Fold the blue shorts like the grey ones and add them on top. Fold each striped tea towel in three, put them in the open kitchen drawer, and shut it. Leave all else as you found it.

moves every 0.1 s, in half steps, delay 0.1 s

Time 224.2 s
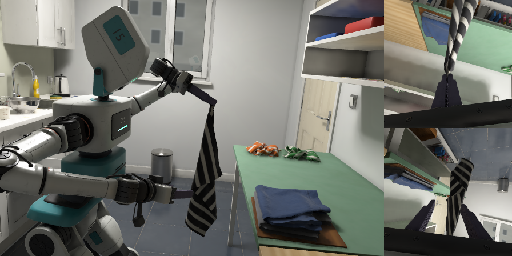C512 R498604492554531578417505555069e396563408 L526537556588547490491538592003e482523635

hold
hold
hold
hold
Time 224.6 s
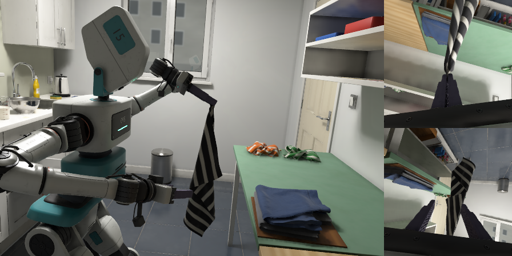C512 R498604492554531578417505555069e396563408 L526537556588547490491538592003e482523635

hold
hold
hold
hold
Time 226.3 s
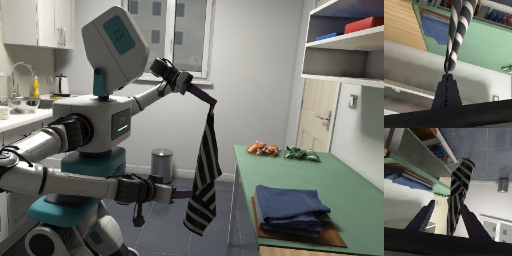C512 R498604492554531578417505555069e396563408 L526537556588547490491538592003e482523635

R509500504501492502500 L496496499500512500500
R515502508501490502500 L496498501500520500500
R517502510499488502497 L496498501500524500500
R517502510499486502500 L494496502500526500500
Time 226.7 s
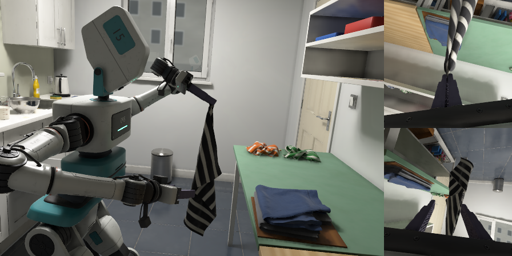C512 R500605493547532582413504549069e403562408 L525537557586547478503538593003e480527642

R519502507499484502500 L494496502500526500500
R519504507501484502500 L494496500500528500500
R517502510501486502500 L494496500500528500500
R517500510499486502500 L494496502500526500500
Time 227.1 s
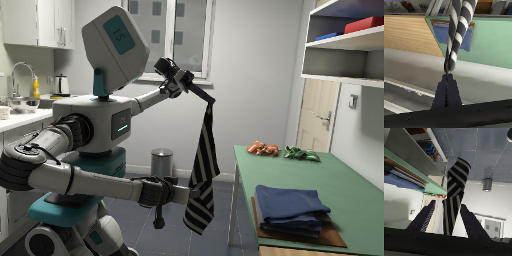C512 R504605495537533587408503538066e413560408 L524536557580547462521537590003e477534651

R517500508499486502496 L492496502500526500500
R519502507501486502500 L492496502500526500500
R519502509501486502500e554476516 L492496502500526500500
R519502509499484502500e554474516 L492498500500526500500
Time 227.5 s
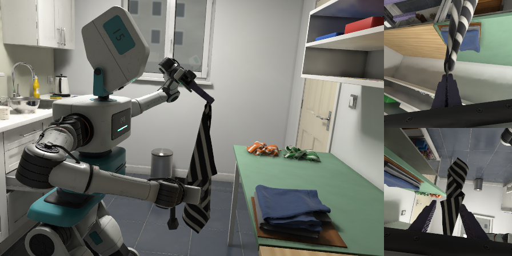C512 R508606497526533591404501527062e424558411 L522535557571547447538537584003e473540658

R519500509499484502500 L492496502500526500500
R518500513501484502500 L494496502500526500500
R520496519500482500500 L494496500500526500500
R521494523500482500500 L494496500500526500500
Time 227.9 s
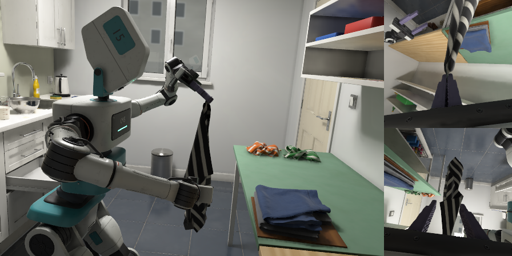C512 R512605500514534593401500514062e436556415 L521534557559547434554537575003e471545662

R519494524500482500500 L494496500500526500500e491512511
R519494522500480500500 L494496500500526500500
R521492523500480500500 L492496500500526500500
R521492523500480500500 L494496500500526500500
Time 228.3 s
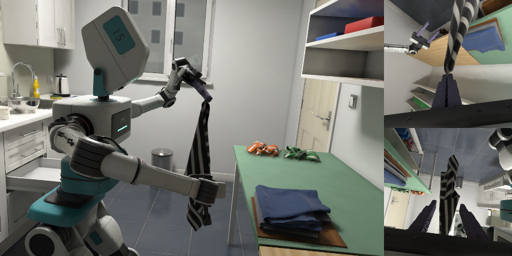C512 R517604505499534594400500499062e449556422 L519533557545547424568537563003e469548664

R521492523500480500500 L494496500498526501500
R521494523500480500500 L492498500500526500500
R521494523499482498500 L492496502500526500500
R521494521499482498500 L492496502500528500500
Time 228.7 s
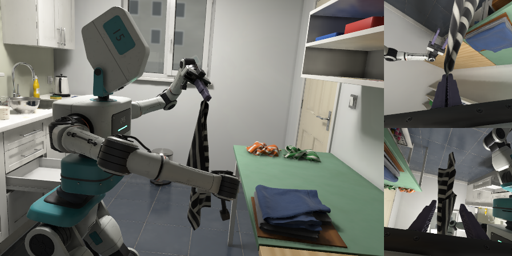C512 R521602510485534593401500484062e461558433 L518532558529547417579538549003e471551663

R521494521500482500500 L492496500500526500500
R518496518500484500500 L494498502500520500500
R512496513500488500500 L494498502500516500500
R506496507500494500500
